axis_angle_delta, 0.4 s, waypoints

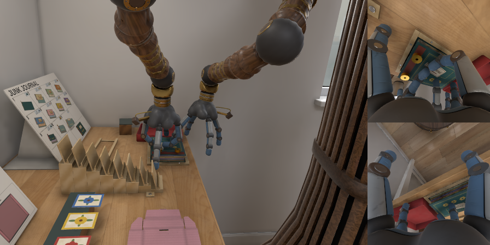R 416 -207 35, 12 8 -99, 84 53 14, 195, tips 0 -110 179, 110 0 179, 0 110 179, -110 0 179. L 535 -77 41, 1 -14 -99, 100 9 0, 4, tips 0 13 156, 119 0 175, -1 -11 156, -118 0 176. Base. Camera 318 795 434, 15 -94 -30, -98 -18 6

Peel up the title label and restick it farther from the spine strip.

right position: -0.2 -0.1 -0.4; rotation: -0.46 0.88 -0.06 2.2; gripper: 18.5; thumb: 0.0 0.0 0.0; index: 0.1 0.0 0.0; middle: 0.0 -1.3 0.4; ring: 0.0 0.0 0.0
left position: 0.0 0.0 0.1; rotation: -0.23 0.96 -0.17 0.1; gripper: 0.6; thumb: 0.0 0.0 0.4; index: -0.3 0.0 0.1; middle: 0.1 -0.2 0.4; ring: 0.3 0.0 0.1
base: 0.0 0.0 0.0
